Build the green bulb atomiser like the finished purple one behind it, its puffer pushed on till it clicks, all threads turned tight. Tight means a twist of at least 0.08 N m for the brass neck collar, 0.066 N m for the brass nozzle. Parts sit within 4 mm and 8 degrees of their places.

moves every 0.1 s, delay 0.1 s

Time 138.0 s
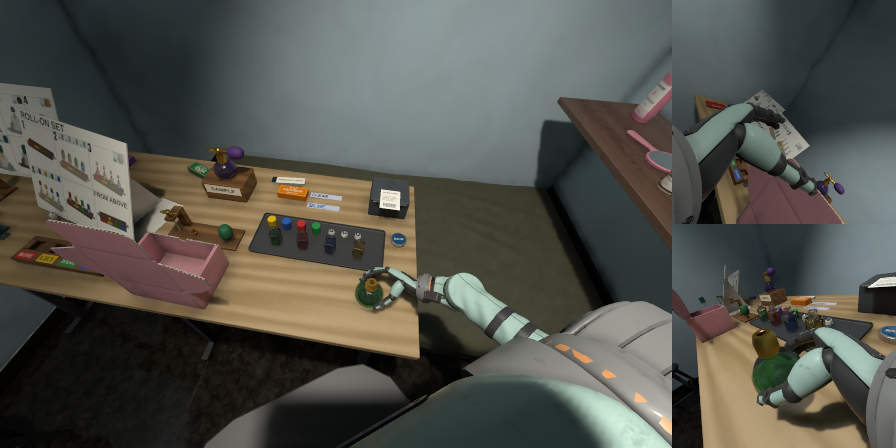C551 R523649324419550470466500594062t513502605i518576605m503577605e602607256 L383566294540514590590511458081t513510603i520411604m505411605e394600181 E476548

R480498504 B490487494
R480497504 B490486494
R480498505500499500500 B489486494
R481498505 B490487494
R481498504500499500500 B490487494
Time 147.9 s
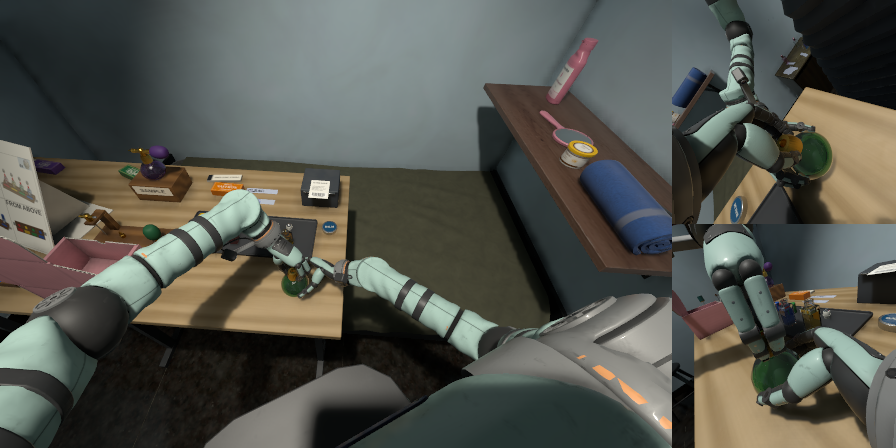C551 R477654332421548461457502590062t513502605i518576605m504577606e574619280 L476642332500600500406501535019t514476604i520444605m506445605e424581280 E476548

hold
Lt500487496i499506498m500507498
Lt500496499i500502499m500502499
L500498499500501500500t500501500i500499500m500499500
Lt500501500i500499500
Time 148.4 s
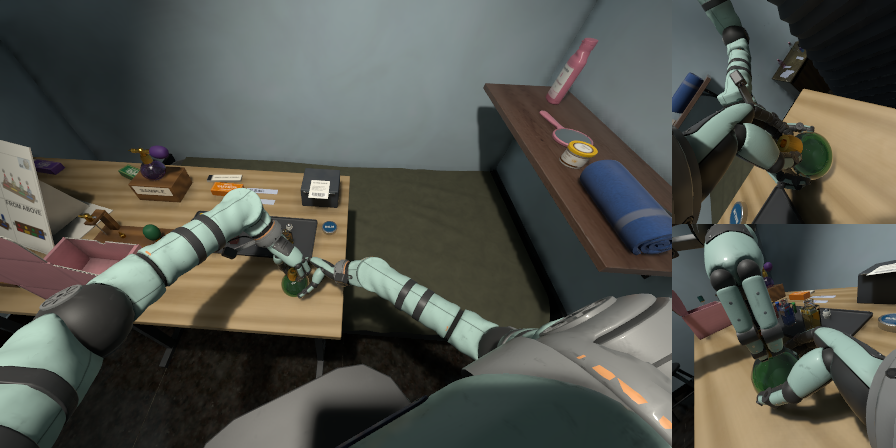C551 R477654333421548461457502590062t513502605i518576605m504577606e575619280 L476642332500600500407500537021t513478604i520444605m506445605e425580281 E476548

L499498498500497500500t500501500i500498500m500498500
L499499499500478501500t500502500i500497500m500497500
L499499499500458501500i500498500
L499499498501450500500
L499499498501449499500
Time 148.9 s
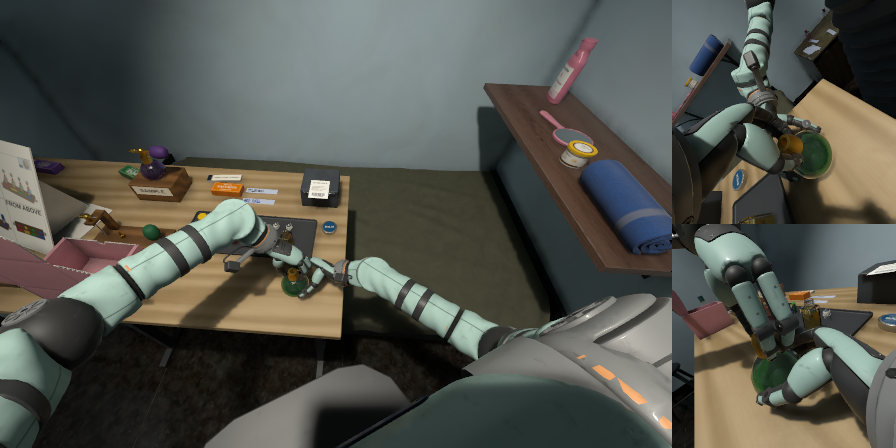C551 R477654333421548461457502590062t513502605i518576605m504577606e575619280 L476642332498600499400498496027t514480604i520441605m506441605e416582277 E476548

L499499498500450499500t499500500
L501498497500450499500
L502498497501450499500t499500500e498519486
L501498499501450500500
L500498500501449500500
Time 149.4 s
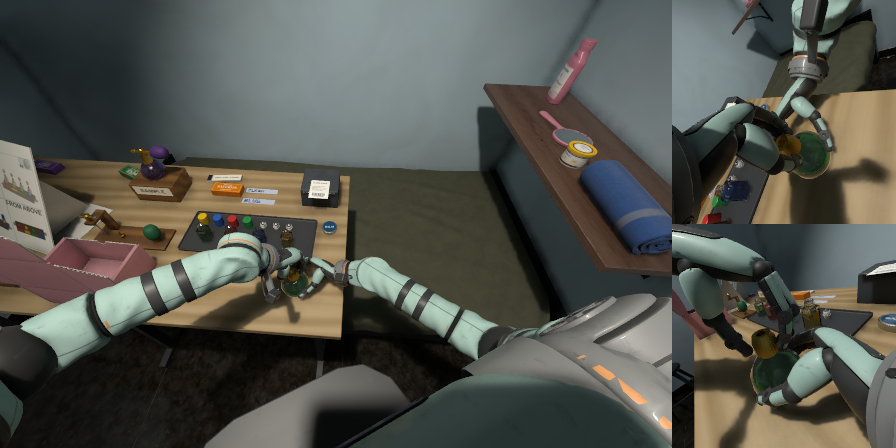C551 R477654333421548461457502590062t513502605i518576605m504577606e575619280 L476643332500600498445499417028t513481604i520441605m506440605e405585269 E476548

L500499500502452501500
L500498500502470501500
L500498499501489501500
hold
hold
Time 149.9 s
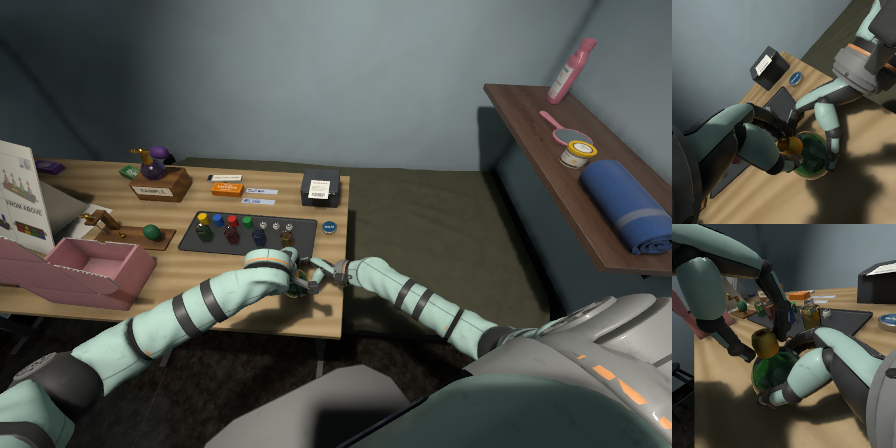C551 R477654333421548461457502590062t513502605i518576605m504577606e574619280 L476642332500600500497500400028t513481604i520441605m506441605e414597265 E476548

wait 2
L500499500t500495500i500505500m500505500
L500500500500501500500
L500499499500502500500i500505500m500505500
Lt500499500i500501500m500501500
L499499499500501500500t501493498i499503499m500504498
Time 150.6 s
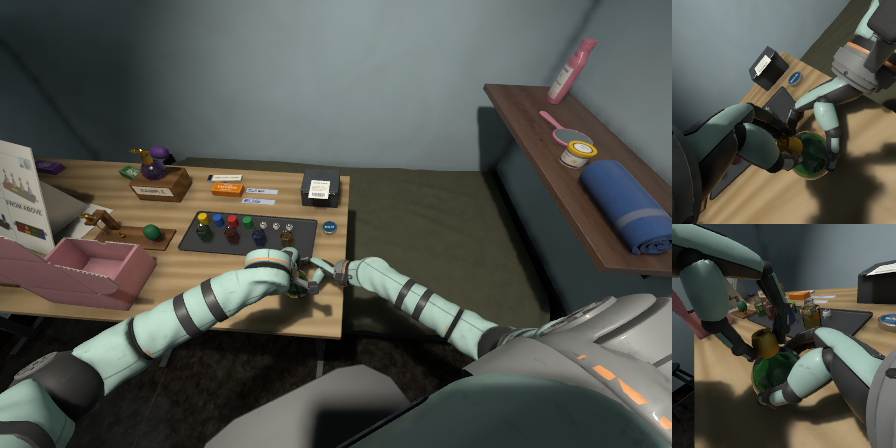C551 R477654333421548461457502590062t513502605i518576605m504577606e574619280 L476642332500600500496500400022t513479605i520444606m506443606e414597265 E476548

L499499499500501500500t501486496i499507498m500507497
L500499499500501500500t502481494i499509497m499509496
L500499499500504500500t501482494
L500499499500520500500t501482494i498509497m499509496
L500499499500538500500m500509497
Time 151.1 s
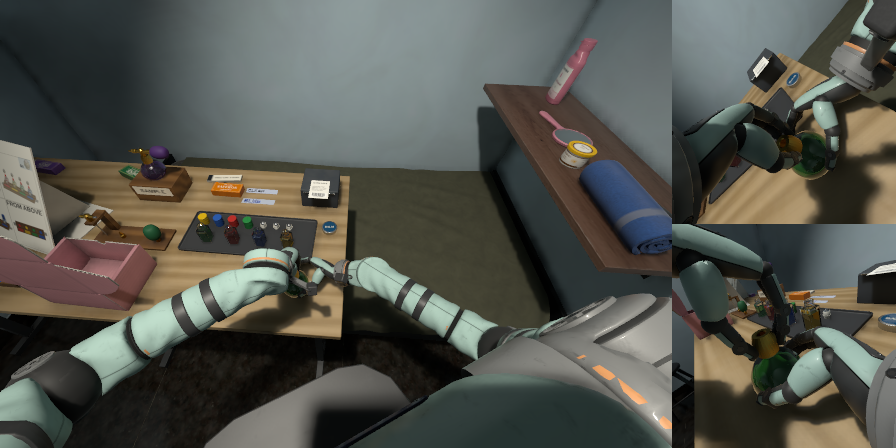C551 R477654333421548461457502590062t513502605i518576605m504577606e574619280 L476643332500600500492500400020t513477604i520445605m505445605e413596265 E476548

L499499499500547500500
L499499499500550499500
L499499499499550499500
L498499501499550500500
L499499501500550499500
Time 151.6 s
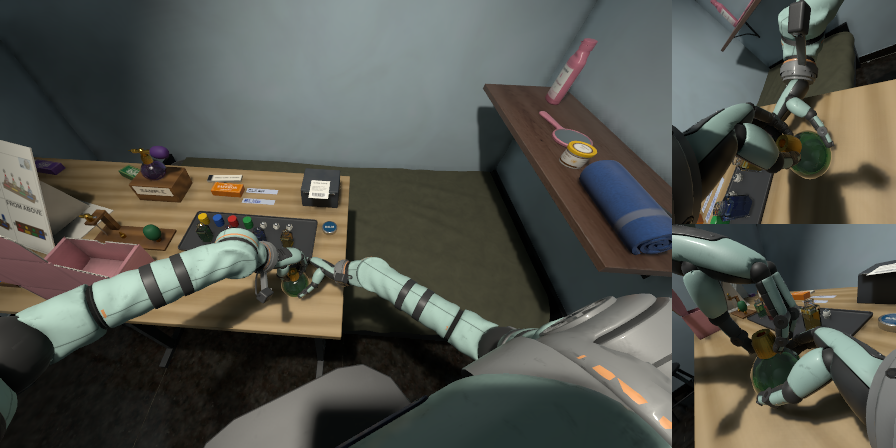C551 R477654333421548461457502590062t513502605i518575605m504577606e575619280 L476643332499600500420499439019t512476604i519445605m505444605e405580272 E476548

L500498500500551498500
L500499499500551499500
L501499499500548499500
L501498499500530500500
hold
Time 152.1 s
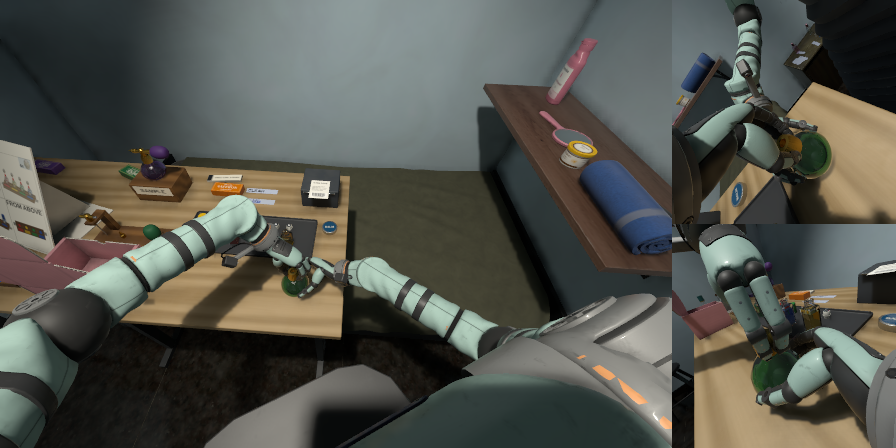C551 R477654333421548462457502590062t514502605i518576605m504577606e575619280 L476643332501600500404500528019t513476604i520444605m505444605e422580280 E476548

Lt500483495
hold
Lt499487496i499507498m500507497
L500498499500501500500t500495499i500502500m500502500
Lt501500500i500499500m500499500
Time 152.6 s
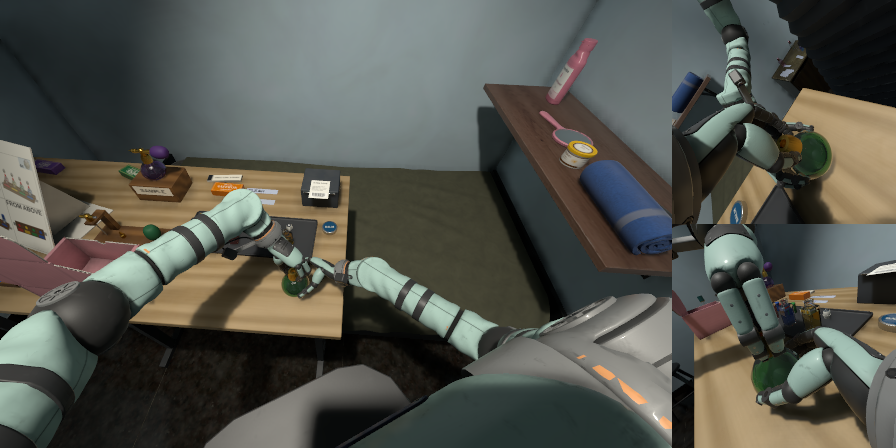C551 R477654333421548461457502590062t514502605i518576605m504577606e575619280 L476643332500600500407500536020t513477604i520445605m505445605e425579281 E476548

L500499499500501500500t501501500i500498500m500499500
L500499499500498500500t500501500i500498500m500498500
L500499499500479500500t500502500i500498500m500498500
L499499499500458500500
L498498498500450500500
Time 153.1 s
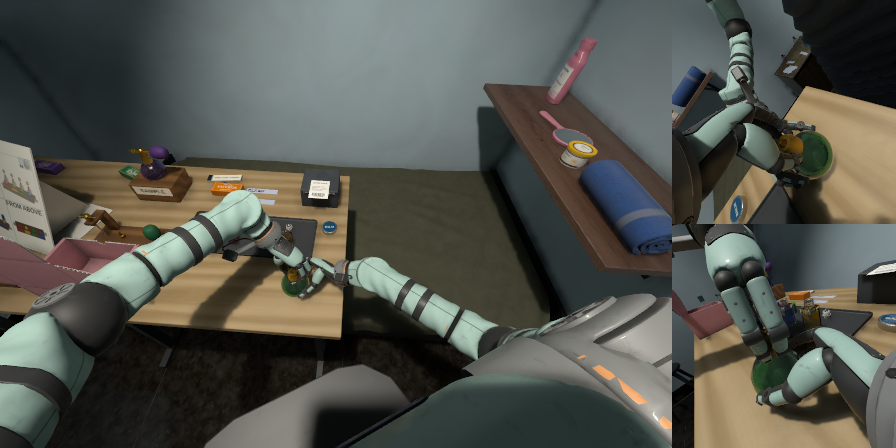C551 R477654333421548461457502590062t514502605i518576605m504577606e574619280 L476643332499600500403499525025t513479604i520442605m505442605e421580280 E476548

L498499498500449500500
L500499497501450499500m500499500
L502499497501452499500e485506488
L502498498500452499500
L501498499501450499500
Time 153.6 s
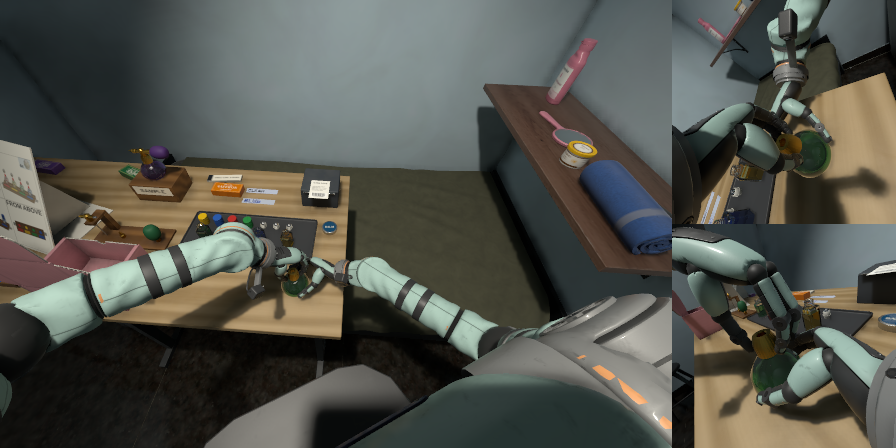C551 R477654333421548461457502590062t514502605i518576605m504577606e575619280 L476643332499600499422499437027t513480604i520441605m505441605e405579272 E476548

L500498500502449500500
L500498500502451501500t499501500
L500498500501468501500
L500498499501487501500
hold
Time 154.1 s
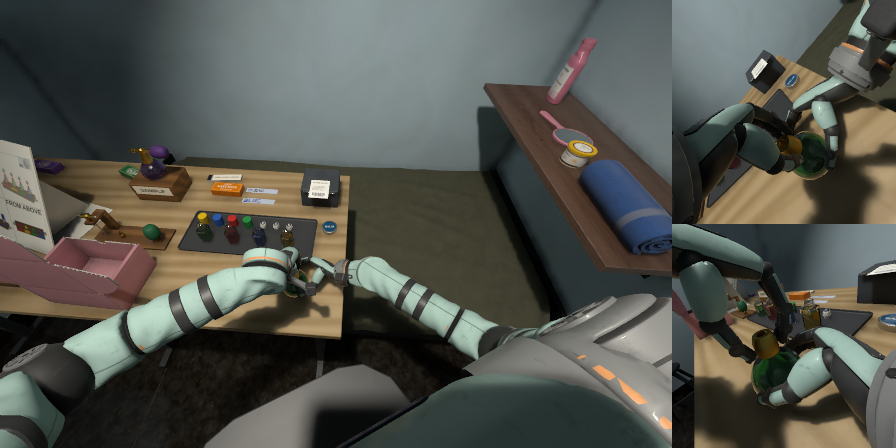C551 R477654333421548461457502590062t514502605i518576605m504577606e575619280 L476642332500600499495499400028t513481604i520441605m505440605e413594267 E476548

hold
hold
hold
L500499499500501500500t500495500i500505500m500505500
hold
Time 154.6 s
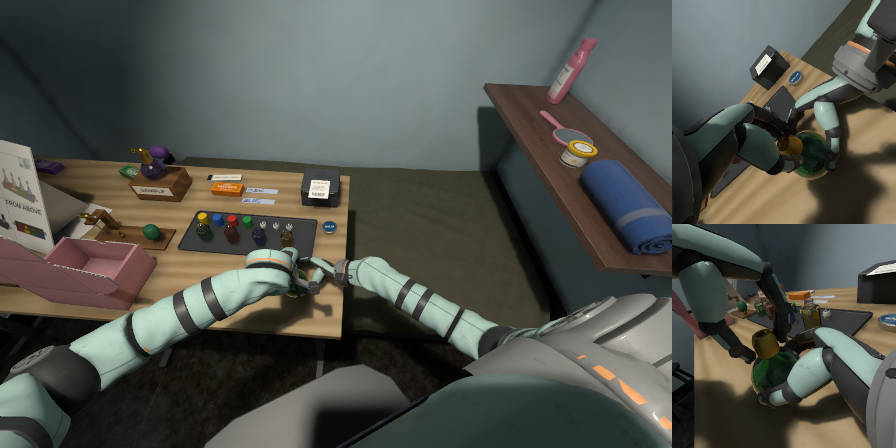C551 R477654333421548461457502590062t514502605i518576605m504577606e575619280 L476642332500600500497500400028t513481604i520441605m505440605e414595266 E476548

L499499499500501499500m501505500
L499499499500502500500t500499500i500501500m500501500
Lt501492498i499504499m500503498
L500499499500501500500t501485496i499507498m500507497
Lt502481494i499510497m500509496
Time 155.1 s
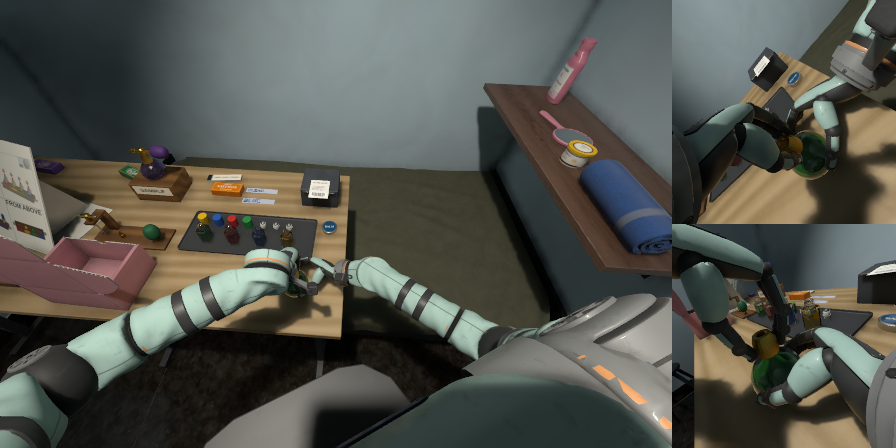C551 R477654333421548461457502590062t514502605i518576605m504577606e575619280 L476643332500600500495500400021t513478604i520444606m505444605e413594266 E476548

L500498499500504500500
L500498499500520500500t502481494i499510497m499509497
L500499499500538499500t502482494i498510497
L499499498499547499500
L499499498499550499500
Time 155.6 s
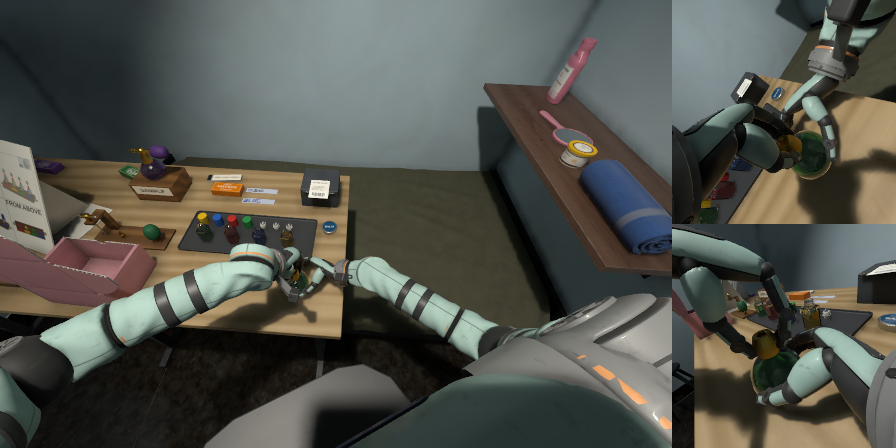C551 R477654333421548461457502590062t513502605i518576605m504577606e575619280 L476643332500600500457499410019t513476604i520445605m504445605e408589268 E476548

L499499500500549499500
L498499501500548500500
L499498501500549500500
L500498500500550499500
Rt500529497m500491499 L500499499499551499500
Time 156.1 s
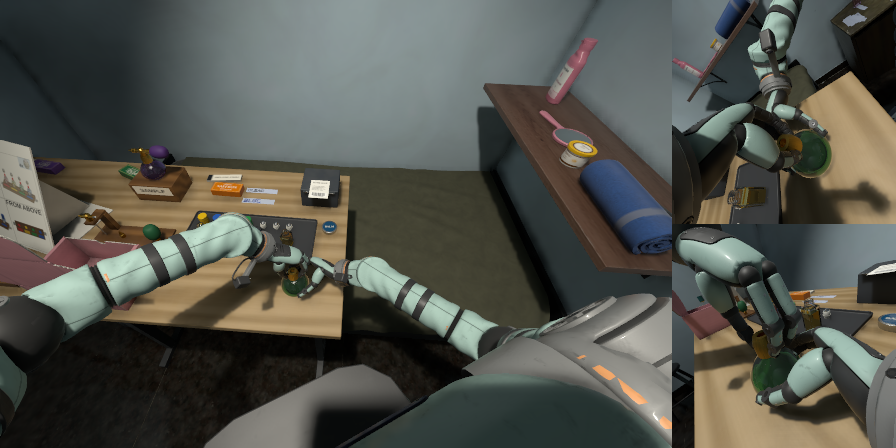C551 R477654333421548461457502590062t514502605i518576605m504576606e575619280 L476643332499600500402499481019t514476604i520444605m504445605e408578275 E476548

L500499499499549499500
L501498499500532499500t499483495
L501498498
hold
hold
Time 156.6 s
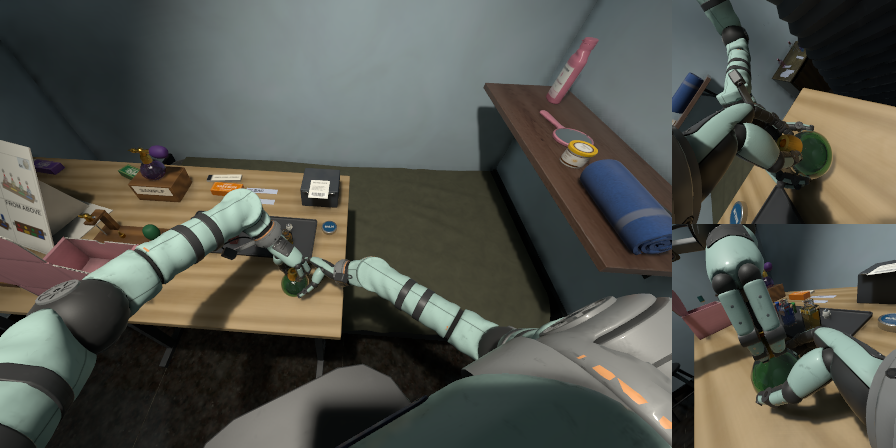C551 R477654332421548461457502590062t514502605i518575605m503576606e574619280 L476643332500600500407500537019t514477604i520445605m504446605e424579281 E476548

L499498499500501500500t499485496i499508498m500506498
Lt500494498i500503499m500503499
L500499499500501501500t500501500i500499500m500500499
L500499499500498501500t500502500m500499500
L500498499500479500500t500502500i500498500m500498500
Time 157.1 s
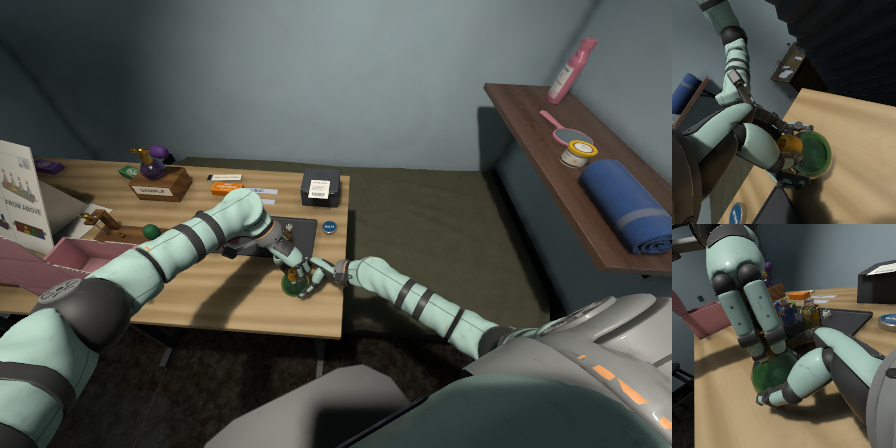C551 R477654333421548461457502590062t514502605i518576605m503577606e575619280 L476643332500600500407500538022t514478604i520443605m504444605e425579282 E476548

L499499499500458500500t500502500i500498500m500498500
L498499498500450500500t500502500i500498500m500498500
L498499498500449500500
L500498498501451499500t500501500
L501498497501454499500e485501489
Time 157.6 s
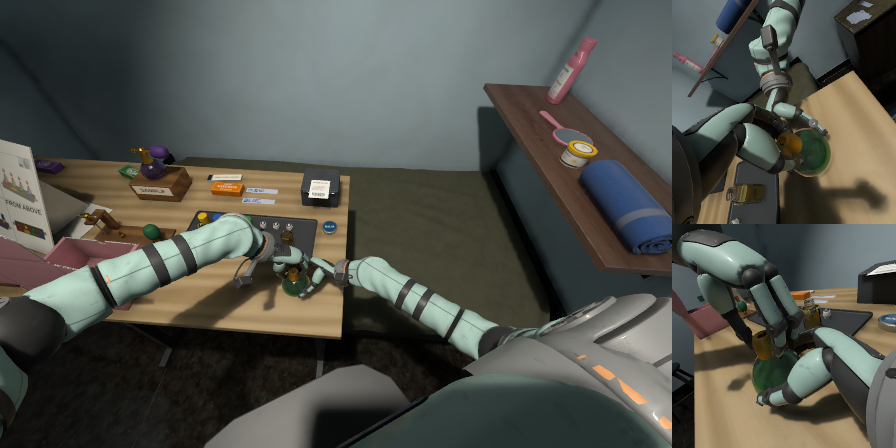C551 R477654333421548461457502590062t513502605i518575605m503577606e575619280 L476643332498600499408498460027t514481604i520440605m504442605e408578275 E476548

L501498497500453499500m500499500
L501498499501450499500
L501498500502449500500
L500498500502450500500
L500498500502466500500m501500500
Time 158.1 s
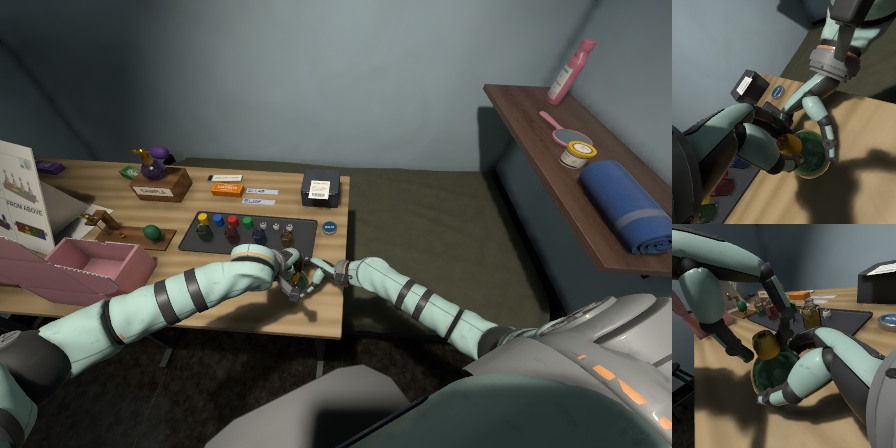C551 R477654333421548461457502590062t513502605i518575605m503577606e575619280 L476643332501600499476499403028t514481604i520440605m504441605e408588269 E476548

L500498500501486501500t499500500
hold
hold
L500499498500501501500t500498500i500502500m500502500
L500500498500502501500t500495500i500505500m500505500
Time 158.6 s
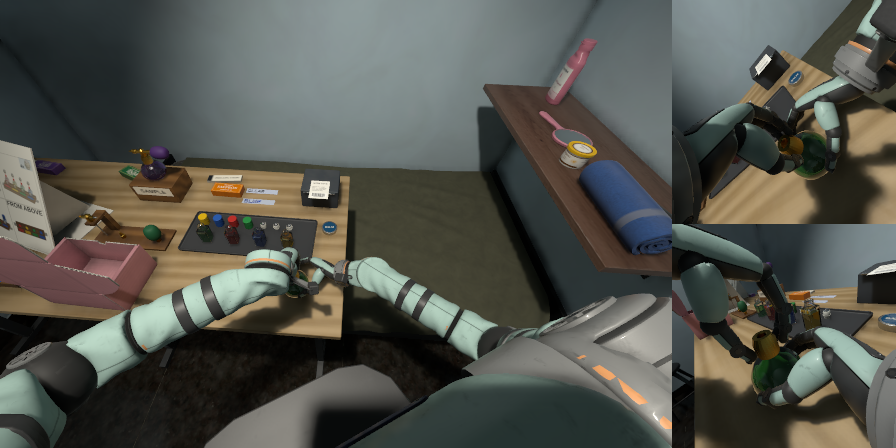C551 R477654333421548461457502590062t513502605i518575605m503577606e574619280 L476643332500600500497500400028t513481604i520440605m505441605e413594267 E476548

L500499499i500505500
L500499499501501500500t500495500i500505500m501500500
L500499499t500496499i499502499m500502499
L500499499500501500500t501489497i499505498m500505498
Lt501484495i498507498m499509497
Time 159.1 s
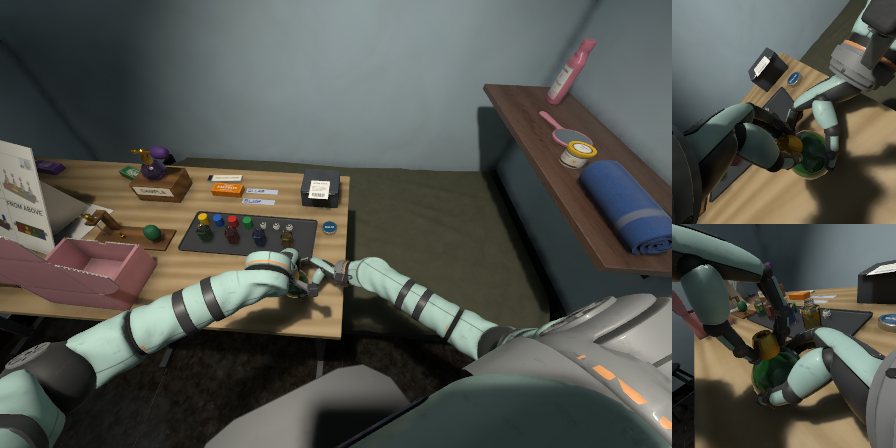C551 R477654333421548461457502590062t513502605i518575605m503577606e574619280 L476643332500600501495501400022t513478605i520444605m505443605e413594267 E476548

L500498499500505500500t501487496i499506498m500507497
L500498499500521500500i499507499m500507498
L499499499500537500500
L500499498499546500500t501487496i499507498
L500499498499550500500t501485496i499508498m500508497
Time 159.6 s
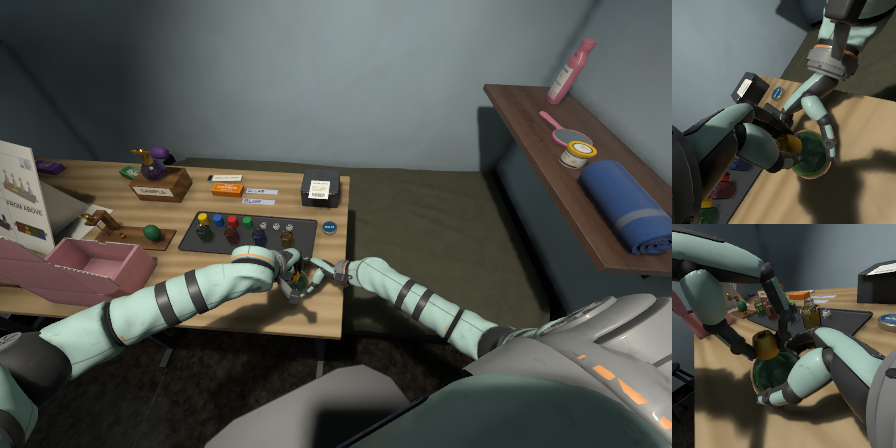C551 R477654333421548461457502590062t513502605i518575605m503576606e574619280 L476643332499600500457500410020t513476604i520444606m505444605e407588269 E476548

L499499499499549499500t502483495i499509497m500510496
L498499500500546499500
L498498501500547499500
L499498500499550499500
L500499499499551499500
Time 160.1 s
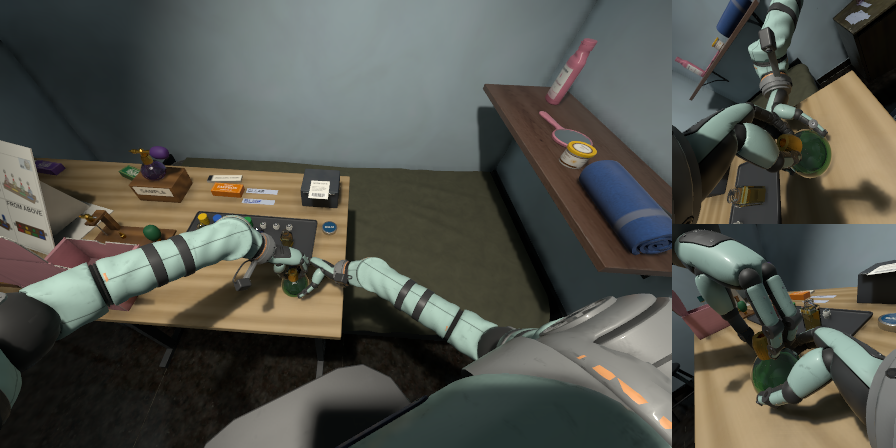C551 R477654333421548461457502590062t514502605i518575605m503576606e574619280 L476644332499600501402499479019t513476604i521444605m506444605e408576276 E476548

L501499499500549499500
L501498499500533499500
L501498498500514500500
hold
hold
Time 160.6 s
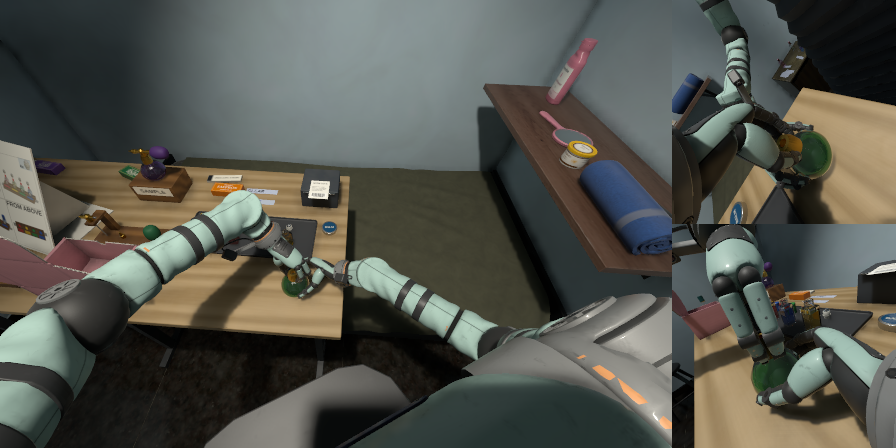C551 R477654333421548461457502590062t513502605i518575605m503576606e574619280 L476644332501600501407501537019t513477604i521445605m506445605e424579281 E476548

Lt501484495i498508498m499507497
L500498499500501500500t500493498i499503499m500503499
Lt500501500i500499500m500499500
L500498499500497500500t500501500
L499498499500479501500t500502500i500498500m500498500
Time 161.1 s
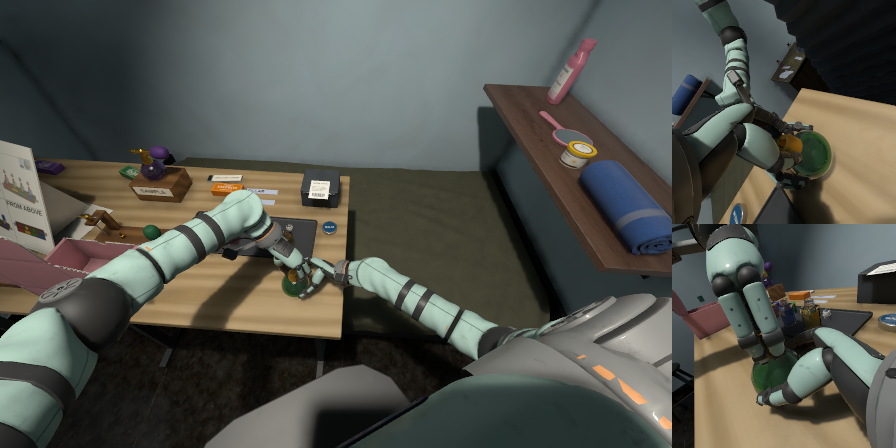C551 R477654333421548461457502590062t513502605i518575605m503576606e574619280 L476643332501600501407500538022t513478604i521444605m505444605e425578282 E476548

L499499499500459501500t500502500i500498500m500498500
L499499498500450500500i500498500m500498500e456495485
L498499498500449499500
L499499498501452499500m500499500
L501498497501455499500e486499491
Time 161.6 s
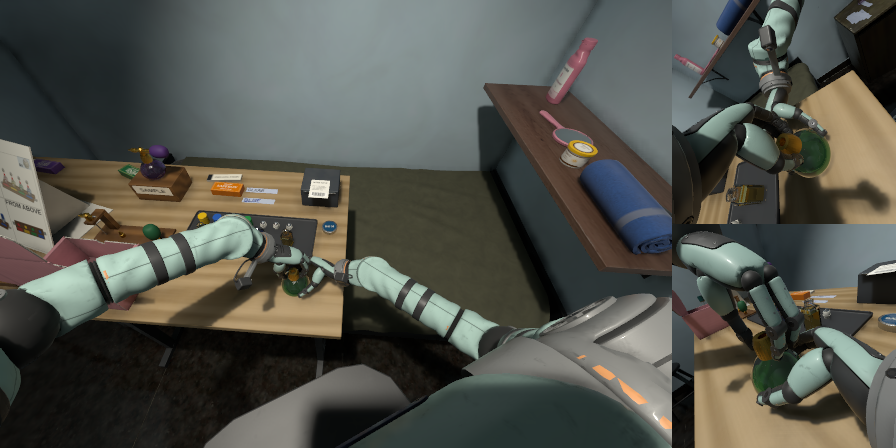C551 R477654333421548461457502590062t513502605i518575605m503576606e575619280 L476643332498600500408498461027t513480604i521441605m505441605e408575276 E476548

L502498497500455499500
L500498499501451499500
L500498500502449500500
L500498501502449501500
L499498500501464501500
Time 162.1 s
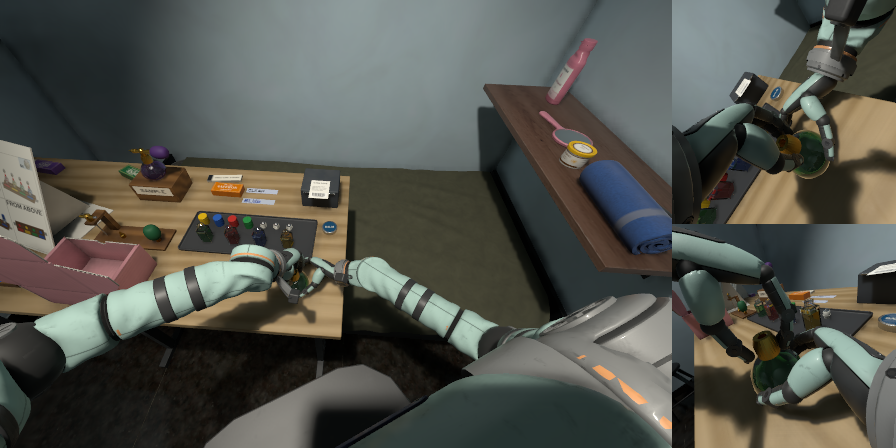C551 R477654333421548461457502590062t513502605i518575605m503576606e575619280 L476643332500600499474499403027t513481605i521441605m505441605e407585270 E476548

L500498499501485501500
Li499500500
Lt499500500
L499499499500500500500
hold
Lt500496500i500504500m500504500
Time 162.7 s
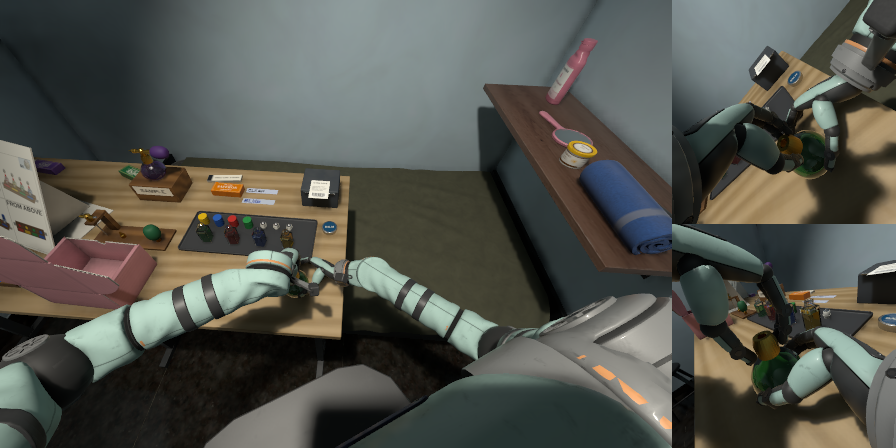C551 R477654333421548461457502590062t513502605i518575605m503577606e575619280 L476643332500600500497500400028t513481605i520441605m505441605e412591269 E476548

L500499499t500495500i500505500m500505500
Lt500495500i500505500m500505500
Lt500498500i500501500m500501500
L500499499500501500500t501491498i499504499m500504499
Lt502484495i499507498m500507497
L500499499500501499500t502481493i499509497m500509496
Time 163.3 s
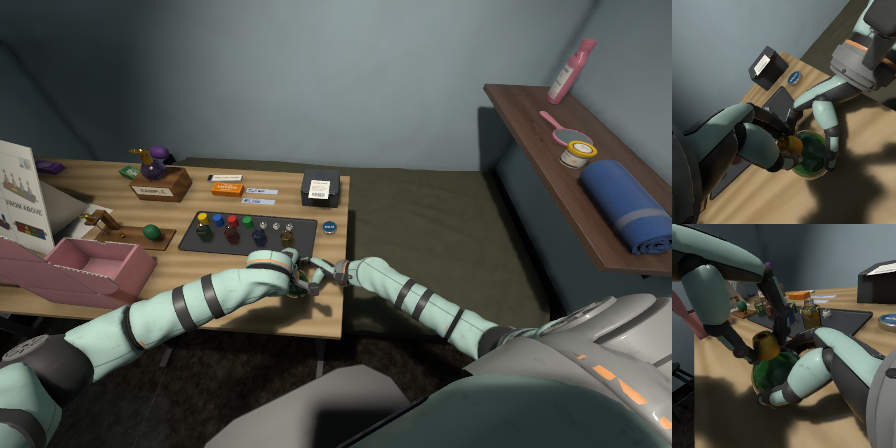C551 R477654333421548461457502590062t513502605i518575605m503577606e575619280 L476643332499600500496500400022t513478605i520443606m505444606e412591269 E476548

L500499499500501499500t502483494
L500499499500507500500t502487496i499508498m500507497
L500499499500524500500m499507498
L500499499500540500500
L500499498499548500500t502485496
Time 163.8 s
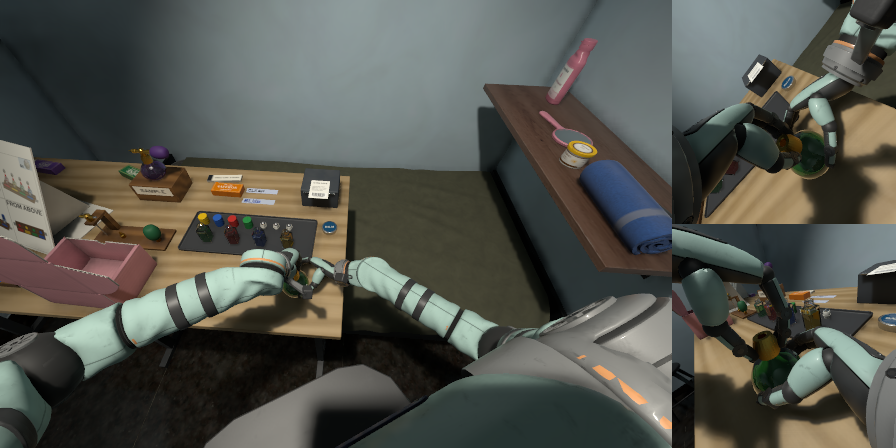C551 R477654333421548461457502590062t513502605i518575605m503576606e575619280 L476643332500600500479500402020t513477604i520444605m506445605e409589269 E476548

L500499498499549500500t502483495i499509497m500508497
L499499499500546499500t502482494i499510497m500510496e500463519
L498499501500542499500
L499498501500544500500
L500498500500549500500
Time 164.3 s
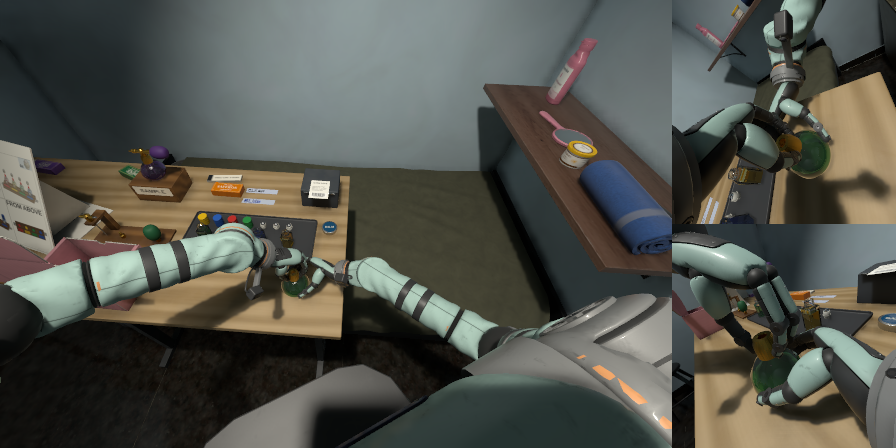C551 R477654333421548461457502590062t513502605i518575605m503576606e575619280 L476644332499600500412499453019t514476604i521444605m504445605e406572277 E476548

L500499499499551499500
L500498499499550499500t499482494i498510497m501508497
L501498498500534499500
L501498498500513500500
L500498498500503501500
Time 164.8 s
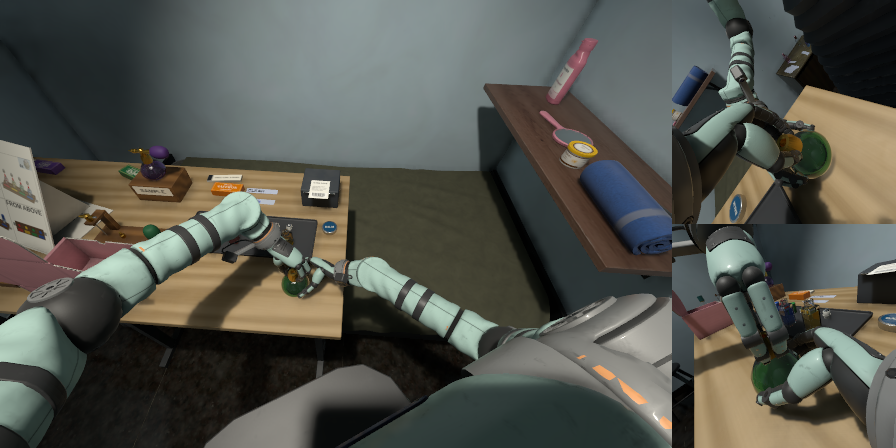C551 R477654333421548461457502590062t514502605i518575605m503576606e574619280 L476644332501600500406501534019t514476604i521444605m505445605e423578281 E476548

hold
Lt499484496i498509498m500507498
Lt500493498i499504499m500503499
L499498498500501501500t501500500i500499500m500500499
Lt500501500m500499500
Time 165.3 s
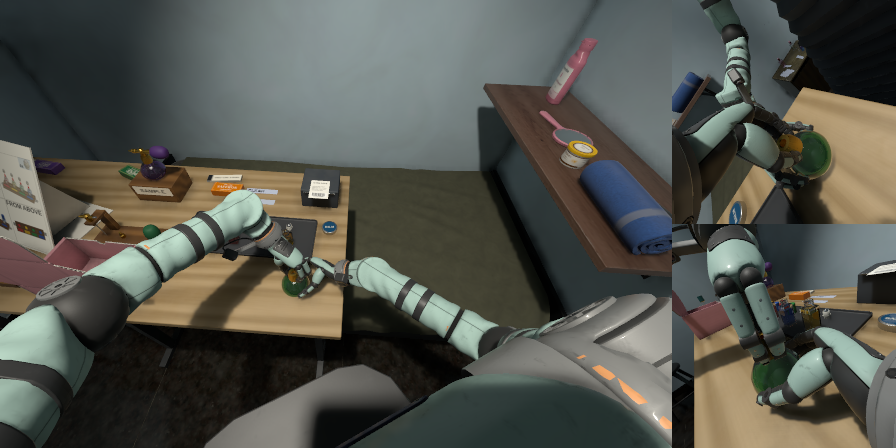C551 R477654333421548461457502590062t513502605i518575605m503576606e575619280 L476643332501600500407500536020t514477604i520444605m505445605e425578282 E476548

L499499499500500500500t500501500i500498500m500498500
L499499499500483500500t500502500i500498500m500498500
L499499499500461500500i500498500e460499487
L499499498500451500500
L499499498500449500500m500499500
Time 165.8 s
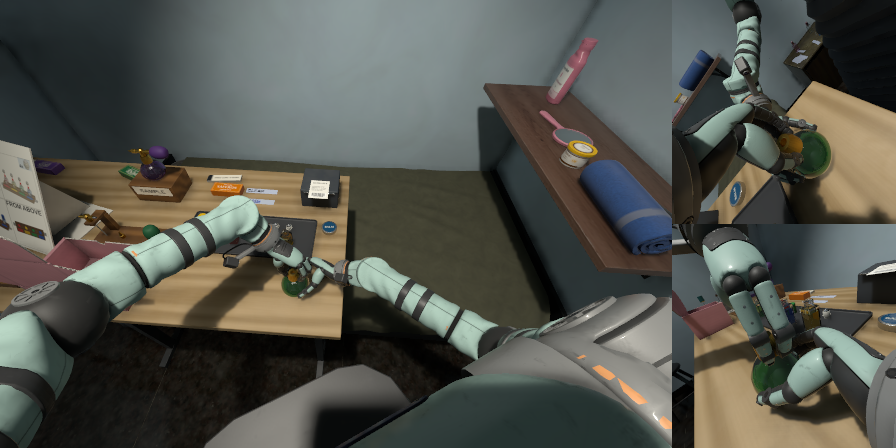C551 R477654333421548461457502590062t513502605i518575605m503576606e574619280 L476644332499600500400499510026t514480604i521441605m505442605e416577279 E476548

L499498498501453499500
L501498497501458499500t499501500e485486497
L502498496500459499500e491520486
L501498498500454499500e498541479
L499498500501450500500
